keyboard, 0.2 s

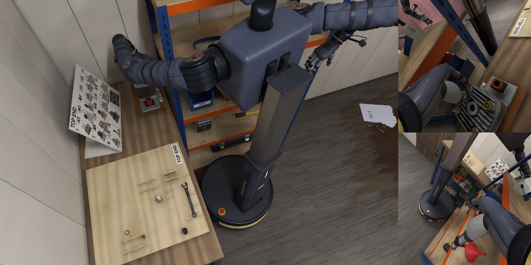R 569 893 964, 0 100 0, -88 0 -47, 96, tips 15 -12 123, 21 106 124, 4 106 125, -13 107 122, -28 104 102. L -309 949 998, 0 100 1, -98 0 20, 4, tips 15 -34 125, 24 -53 126, 6 -52 124, -9 -40 59, -21 -40 54. Base. Camera 1135, -3 83 55, 100 4 0

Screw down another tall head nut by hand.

L> r1 e18 x4 ring 0 -1 -2 little 0 -1 -1
